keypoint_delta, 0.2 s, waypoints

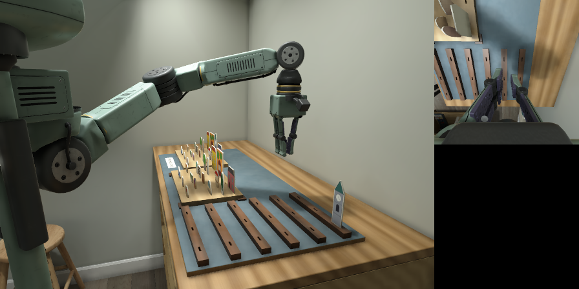R 189 183 727, -1 100 0, 96 1 27, 16. Base. Camera 369, 0 23 97, 100 1 0

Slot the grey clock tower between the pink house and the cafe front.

R533499453500500500500500500
